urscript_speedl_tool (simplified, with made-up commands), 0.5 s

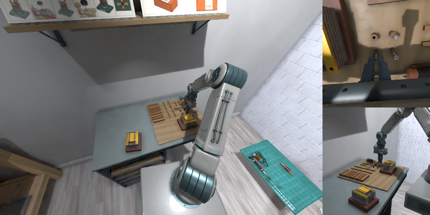R 227 687 614, -1 100 0, -29 0 96, 8. Base. Camera 748, 0 73 68, 100 0 0

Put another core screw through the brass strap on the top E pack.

speedl(in_tool([0.000, 0.000, -0.055, 0.00, 0.00, 0.00]), a=5)
rq_move(238)
set_base([0.000, 0.000, 0.000])
